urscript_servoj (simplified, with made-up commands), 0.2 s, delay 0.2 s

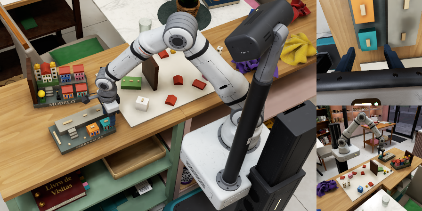R joints -48 37 107 -1 36 -40, 408 385 78, 0 0 -100, 100 -3 0, 59. Torso joints 530. Base. Camera -591 812 1437, 54 -36 -76, -50 -86 5
servoj([-0.8368, 0.6402, 1.8696, -0.0092, 0.6313, -0.6940])
rq_move(119)
set_torso([0.530])
set_base([0.000, 0.000, 0.0000])

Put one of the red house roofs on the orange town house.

servoj([-0.6991, 0.4894, 2.0688, -0.0002, 0.5880, -0.5795])
